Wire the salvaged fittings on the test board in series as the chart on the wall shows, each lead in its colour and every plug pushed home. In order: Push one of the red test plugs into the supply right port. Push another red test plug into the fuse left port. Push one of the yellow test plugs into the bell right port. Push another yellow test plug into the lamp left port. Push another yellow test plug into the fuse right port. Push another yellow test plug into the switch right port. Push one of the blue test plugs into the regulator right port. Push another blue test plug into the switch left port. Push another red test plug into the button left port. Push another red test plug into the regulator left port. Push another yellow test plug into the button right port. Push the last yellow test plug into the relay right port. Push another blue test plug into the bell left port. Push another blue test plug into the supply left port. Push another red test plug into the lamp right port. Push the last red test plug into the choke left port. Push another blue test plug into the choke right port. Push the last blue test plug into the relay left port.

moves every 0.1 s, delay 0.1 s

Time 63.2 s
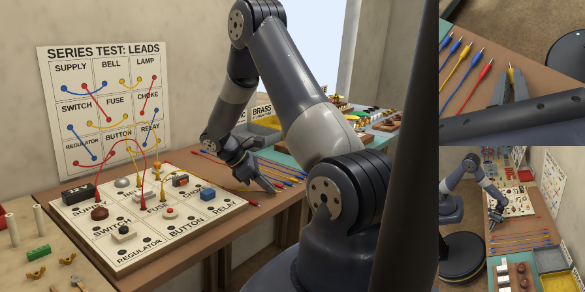C521 R538610462571570500496504400010e516497422

R474471474527501509500
R467470467532500514500
R462472462532499520500
R457477460530499525500
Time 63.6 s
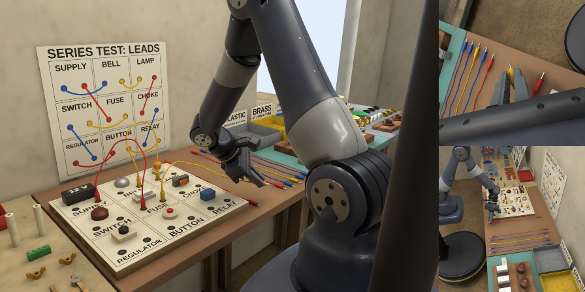C521 R527598453562573529493541409010e516482403

R453482461525500530500
R449486463521500534500
R444490466515502537500
R441494469510504538500
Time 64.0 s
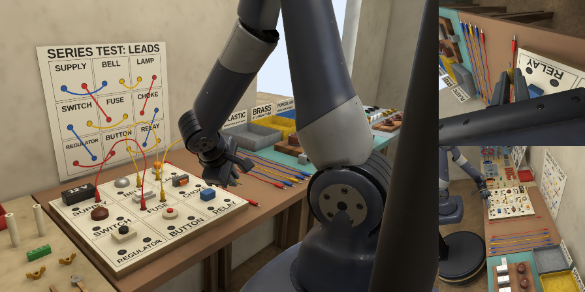C521 R506590436530574560470567432010e521471379

R437499473505506538500
R433503477501508537500
R431507483497511536500
R432511488495512533500
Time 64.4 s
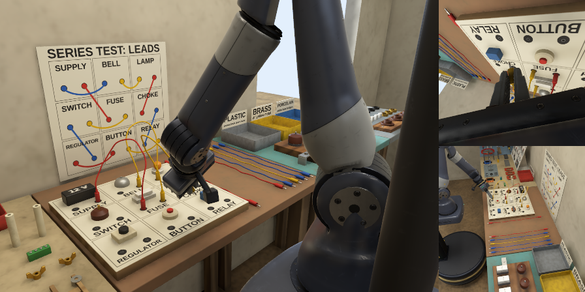C521 R478589424494574567431546444010e519470371

R435515495494512528500
R441517500494510523500
R452517504495508516500
R464515505497505511500
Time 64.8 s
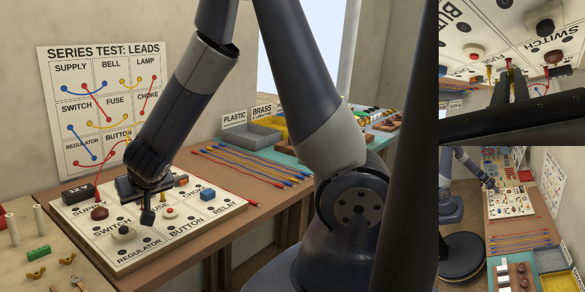C521 R451595421474572565411508456010e504478373

R478510506
R489506505500501502500
hold
hold
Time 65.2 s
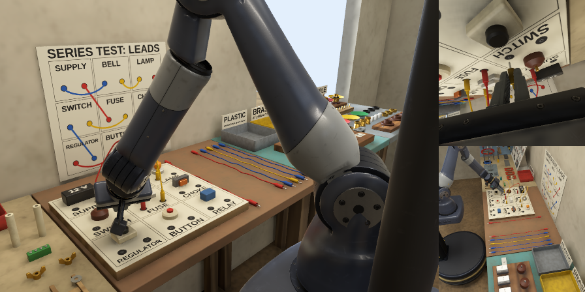C521 R440600423471571564408498460010e495483375

R501499501
hold
hold
hold
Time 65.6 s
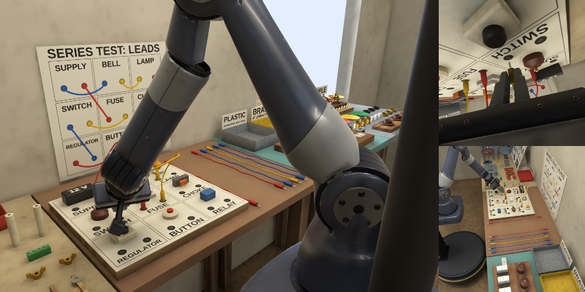C521 R439600423471571564408498460010e495484375

hold
hold
hold
hold
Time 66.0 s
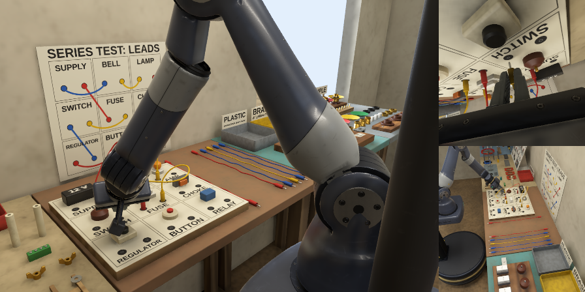C521 R439600423471571565408498460010e495484375

hold
R500503500500500499500
R500505500
R501505500501500499500
R501504500
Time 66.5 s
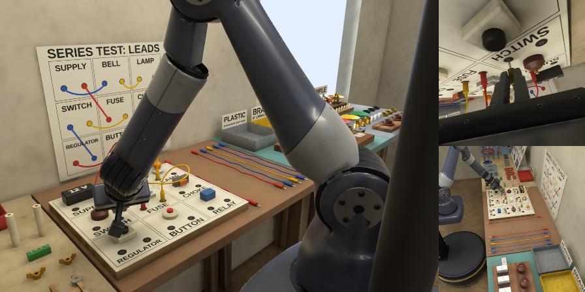C521 R439601423471571565408499460010e494484375

R501504500
R501505501
R501507500
R501509500
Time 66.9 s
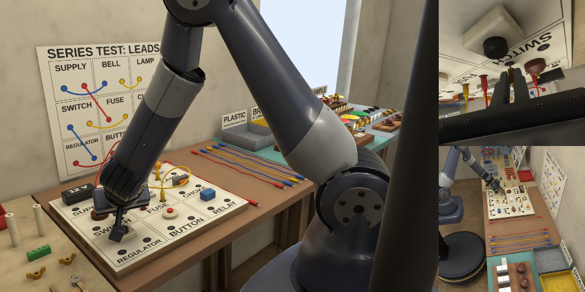C521 R439603423472570565408500460010e492486375

R501509500
R501509500
hold
hold
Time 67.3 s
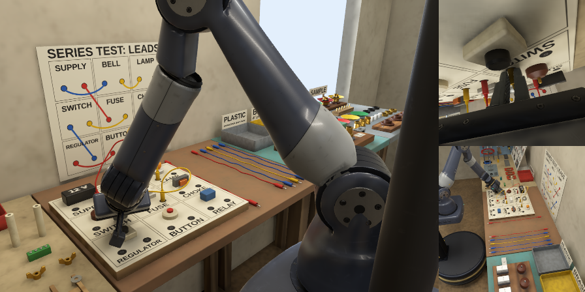C521 R439606423471569566408500460010e490488375

R501501500
R501498500
hold
hold
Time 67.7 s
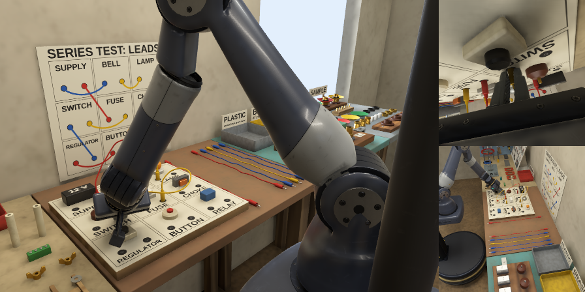C521 R439606423472570565408500460010e490487375

R501499500
R501501500500500500514
hold
R501501500
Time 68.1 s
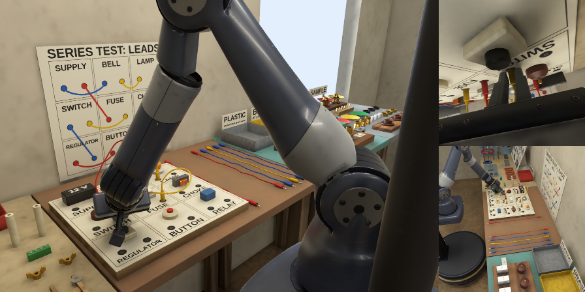C521 R439606423472571565408500460018e490487376

hold
R502499500
R503494497
R504488493
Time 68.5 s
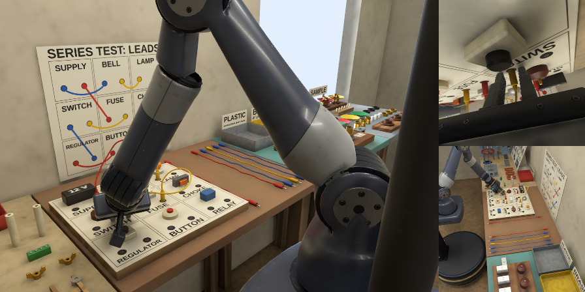C521 R439606423472571565408500460024e490488376

R507480486
R510473478
R514464469500500501500
R518458465
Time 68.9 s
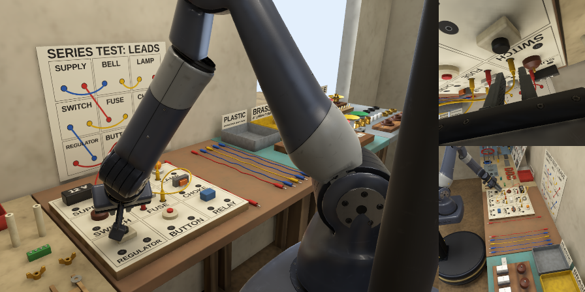C521 R442596415472570565408500460024e497481371

R521455469500502501500
R524455478499504503500
R526458496496510506500
R528461516493516509500
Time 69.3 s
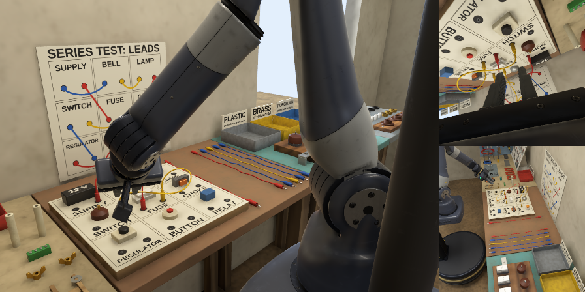C521 R451577403472570566407496464024e518470362

R529467535490524513500
R529474547488530515500
R529480555486534517500
R527486558485536518500
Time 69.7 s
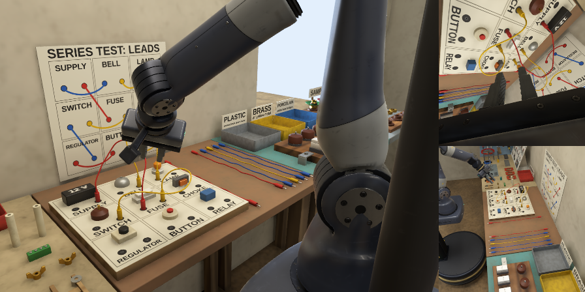C521 R464564419482575563404473504024e536466364

R525492559485536517500
R523497561485536517500
R521502563486535518500
R519506563488532518500
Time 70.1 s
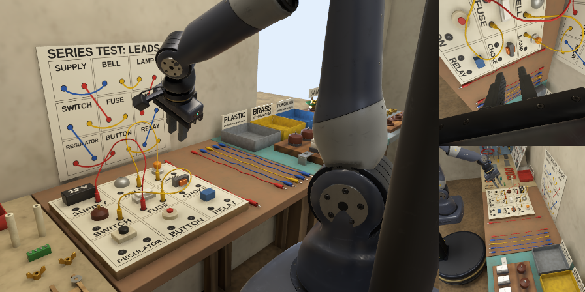C521 R475561444491585552431457559024e538466369

R518510563489530518500
R516513563490529518500
R514517564491527518500
R513520563492525518500
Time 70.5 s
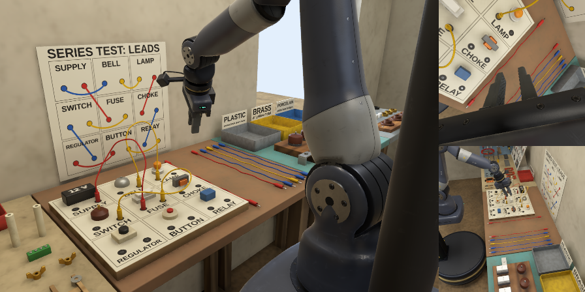C521 R482566471488590541477457587024e532469384

R512523562493523519500
R511525562493522519500
R510528562494521519500
R508530562496519519500
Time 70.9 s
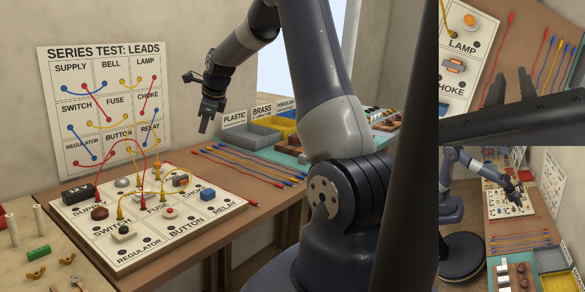C521 R488576498476590537519467592024e529479405

R507532560497518518500
R506533559497518518500
R505535557498517519500
R504535553499516519500
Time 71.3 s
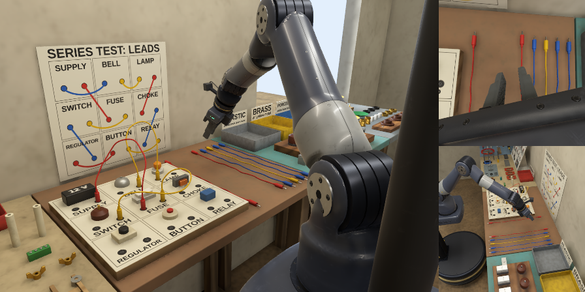C521 R491589524462583541551482584024e530495426

R504532545500514517500
R503526535500512515500
R501518522500509511500
R500512512500505507500
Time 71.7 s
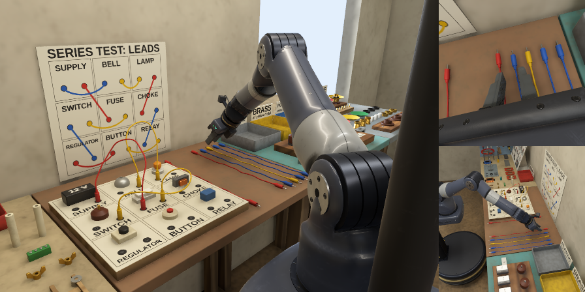C521 R493602542452573549569497572024e533514440

R500505505
R500502501500501501500
hold
hold
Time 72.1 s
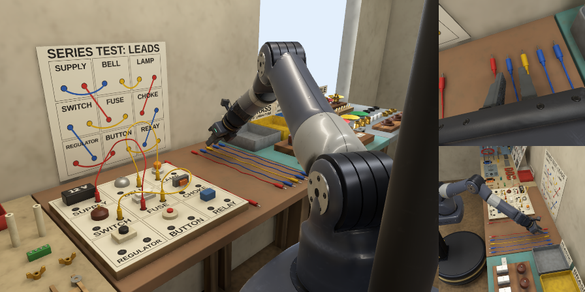C521 R493604544451571550572500570024e534518443

hold
hold
hold
R500499498
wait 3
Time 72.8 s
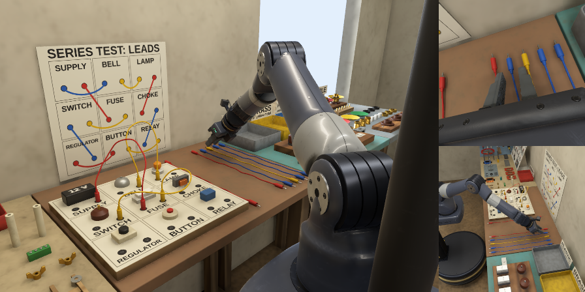C521 R492604544451571550572500570024e533518443

R492507504
R484515509
R484518510500501500500
R489514509
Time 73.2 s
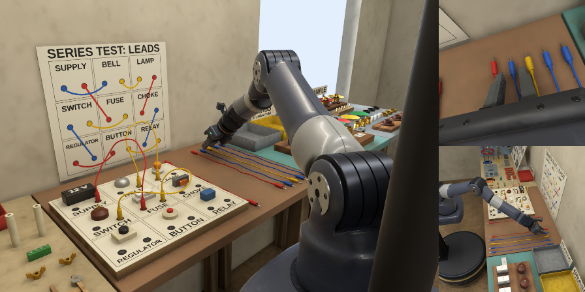C521 R488609547451571550572500570024e531523444

R493510506
R496506503
hold
hold
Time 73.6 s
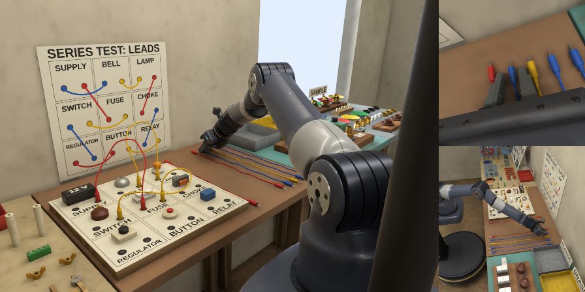C521 R485613549451571551572500569024e529530447

R500499499501500500476
hold
R500499499500500500500
hold
